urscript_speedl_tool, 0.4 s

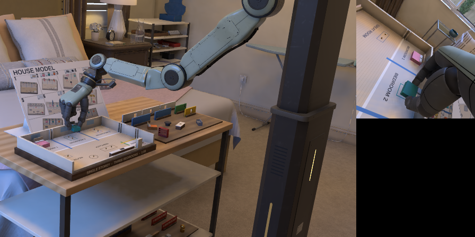R -351 582 1641, -3 100 -1, -68 -3 -73, 14, tips 20 33 148, 21 78 150, 8 54 76, -14 51 67. Base. Camera 658, 3 30 95, 100 -10 0

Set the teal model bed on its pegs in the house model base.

speedl(in_tool([-0.002, 0.031, 0.047, -0.01, 0.01, -0.20]), a=5)
rq_move(255)
set_thumb([0.000, 0.000, 0.000])
set_index([0.000, 0.000, 0.000])
set_middle([0.000, 0.000, 0.000])
set_ring([0.000, 0.000, 0.000])
set_base([0.000, 0.000, 0.000])
